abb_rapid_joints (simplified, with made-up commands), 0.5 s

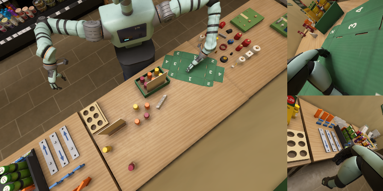R joints 121 142 -99 134 -132 93 -156, 317 -503 265, 1 1 -100, 82 -58 0, 45, tips 13 10 105, 18 68 106, 3 68 105. L joints -20 97 -12 108 149 -40 -80, 314 418 -3, 2 -1 -100, -45 89 -2, 81, tips 15 32 89, 18 -110 90, 4 -112 91. Torso joints 220. Base. Camera 770 -66 956, -33 3 -95, 26 96 -6
T_ROB_R: MoveAbsJ [120.6,142.2,-98.9,133.8,-131.7,92.5,-155.9], v10, fine, tool0;
T_ROB_R: g_MoveTo 45.1;
T_ROB_R: Set_thumb [12.7,10.3,104.6];
T_ROB_R: Set_index [17.7,67.8,105.7];
T_ROB_R: Set_middle [2.9,68.3,105.2];
T_ROB_L: MoveAbsJ [-19.8,96.9,-11.9,108.3,149.4,-39.5,-80.1], v10, fine, tool0;
T_ROB_L: g_MoveTo 80.6;
T_ROB_L: Set_thumb [14.8,31.5,88.7];
T_ROB_L: Set_index [17.9,-110.1,89.5];
T_ROB_L: Set_middle [4.3,-111.6,90.5];
Set_torso [219.8];
Set_base [0.0,0.0,0.0];

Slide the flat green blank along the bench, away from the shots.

T_ROB_R: MoveAbsJ [120.6,142.1,-98.4,133.8,-131.7,93.0,-156.0], v10, fine, tool0;
T_ROB_R: g_MoveTo 45.2;
T_ROB_R: Set_thumb [12.8,10.4,104.6];
T_ROB_R: Set_index [17.6,68.0,105.7];
T_ROB_R: Set_middle [2.9,68.4,105.1];
T_ROB_L: MoveAbsJ [-28.1,94.4,-3.9,107.1,150.0,-44.2,-82.8], v80, fine, tool0;
T_ROB_L: g_MoveTo 80.2;
T_ROB_L: Set_thumb [15.4,30.4,89.9];
T_ROB_L: Set_index [17.9,-110.7,90.0];
T_ROB_L: Set_middle [4.4,-106.2,93.8];
Set_torso [218.3];
Set_base [0.0,-0.1,0.0];
